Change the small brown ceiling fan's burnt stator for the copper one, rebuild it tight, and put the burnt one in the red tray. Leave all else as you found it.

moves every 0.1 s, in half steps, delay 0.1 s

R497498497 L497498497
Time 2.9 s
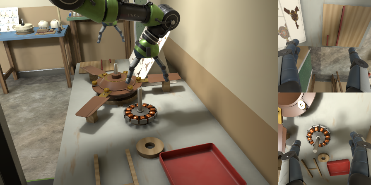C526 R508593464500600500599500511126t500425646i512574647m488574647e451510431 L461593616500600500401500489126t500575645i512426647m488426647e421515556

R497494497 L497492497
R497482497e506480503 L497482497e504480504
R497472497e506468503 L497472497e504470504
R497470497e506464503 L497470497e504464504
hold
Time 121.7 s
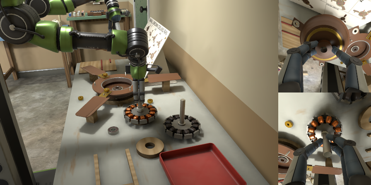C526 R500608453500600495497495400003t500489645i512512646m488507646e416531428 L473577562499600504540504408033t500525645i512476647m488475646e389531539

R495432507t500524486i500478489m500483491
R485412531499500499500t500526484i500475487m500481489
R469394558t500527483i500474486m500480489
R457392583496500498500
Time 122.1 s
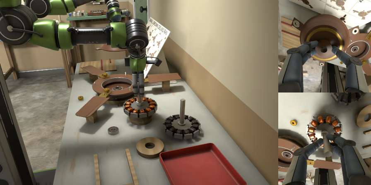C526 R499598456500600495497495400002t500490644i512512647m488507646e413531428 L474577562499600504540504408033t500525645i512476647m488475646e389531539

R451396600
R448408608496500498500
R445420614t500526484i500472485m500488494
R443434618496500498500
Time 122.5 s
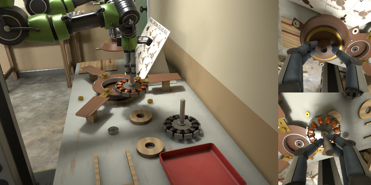C526 R491584472501600492497492400000t500491644i512512647m488501643e409531429 L473577562499600504540504408033t500525645i512476647m488475646e389531539

R440450621m500490495
R436470625496500498500
R437488626
R439510625499500499500
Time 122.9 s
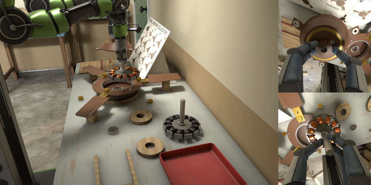C526 R482579491502599490497490401000t500491644i512512647m488501643e409531431 L473577562499600504540504408033t500525645i512476647m488475646e389531539

R443530615499500499500i500471483m500491495
R457556583
R474578549
R488576519
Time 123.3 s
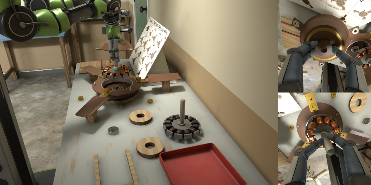C526 R475588506502599489497489401000t500491644i512512647m488501643e411531435 L473577563499600504540504408033t500525645i512476647m488475646e389531539

R494560503
R497532497i500470483m500492496
hold
hold
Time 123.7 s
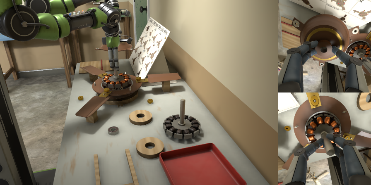C526 R475596507502599489497489401000t500491644i512512647m488501643e411531435 L473577563499600504540504408033t500525645i512476647m488475646e389531539

hold
hold
R500502497
R502510496i500469482m500493497
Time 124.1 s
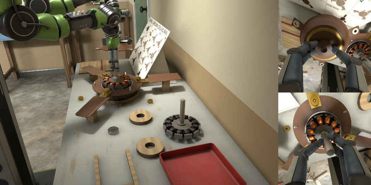C526 R475597507502599489497489401000t500491644i512512647m488501643e411531435 L473577563499600504540504408033t500525645i512476647m488475646e389531539

R500514494 Li500526489m500525491
R499512496
R497512500
R494512503
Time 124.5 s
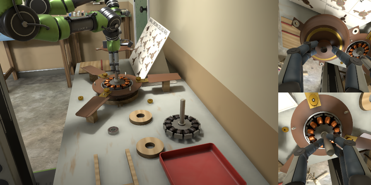C526 R475600506502599489497489401000t500491644i512512647m488501644e412531435 L473577563499600504540504408033t500525645i512476646m488475646e389531539

R494508503
hold
hold
Rt500525485i500468481m500494498
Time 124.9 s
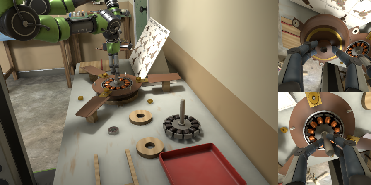C526 R475602507502599489497489401000t500491644i512512647m488501644e412531436 L473577563499600504540504408033t500525645i512476646m488475646e389531539

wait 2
R497502497t500513493i500483492m500497499
R496500498t500501500i500499500m500500499
R494500497t500499500i500501500m500502500
R493500495t500498500i500502500m500503500
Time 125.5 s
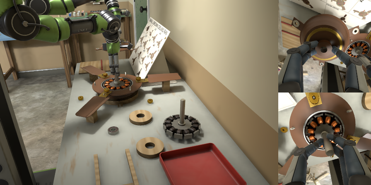C526 R475602507502599489497489401001t500490644i512514648m488502644e412531436 L473577563499600504540504408033t500525645i512476646m488475646e389531539

R493500495t500497499i500502499m500504500
R493500498t500491500i500506499m500514502
Rt500486501i500509499m500522503
Rt500491501m500522502
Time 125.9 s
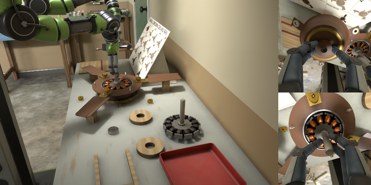C526 R474602507502599489497489401014t500483644i512519647m488510645e411531435 L473577563499600504540504408033t500525645i512476646m488475646e389531539

Rt500496501i500503499m500510501
R497498497t500499501i500499500m500502501
hold
hold
Rm500499500
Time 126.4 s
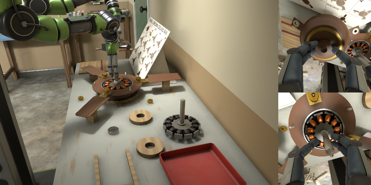C526 R474602507502599489497489401030t500476646i512523647m488523647e411531435 L473577563499600504540504408033t500525645i512476646m488475646e389531539

hold
hold
R499500496
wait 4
R499484499
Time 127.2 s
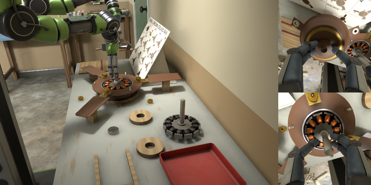C526 R474602507502599489497489401030t500476646i512523647m488523647e411531435 L473577563499600504540504408033t500525645i512476646m488475646e389531539

R499464499
R499430499
R497402494t500496500i500504500m500503500
R498396474t500491500i500509500m500508500
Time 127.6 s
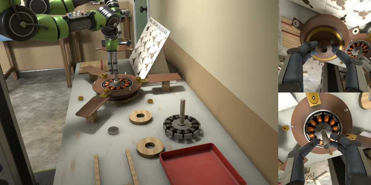C526 R474594506502599489497489401031t500475646i512524647m488524647e410531434 L473577563499600504540504408033t500525645i512476646m488475646e389531539

R499410446t500492500
R499452411501500501500
R499490384
R501520368504498502500
